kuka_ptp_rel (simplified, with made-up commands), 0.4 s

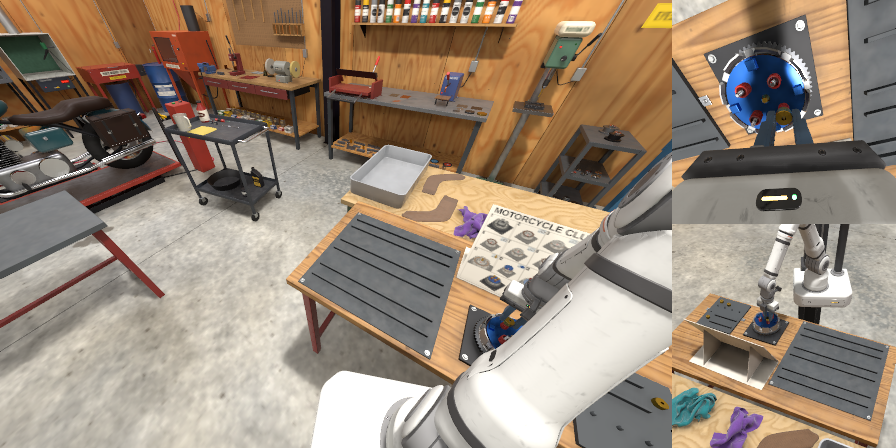R joints 41 21 126 -1 32 -6, 367 -273 958, -1 0 -100, 57 82 -1, 23. Torso joints 546. Base. Camera 6 164 1584, 73 12 -68, 17 -99 0

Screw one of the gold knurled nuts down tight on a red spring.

PTP_REL {A1 0.05, A2 0.06, A3 -0.05, A4 0.26, A5 0.23, A6 47.32}
GRIP(0.0)
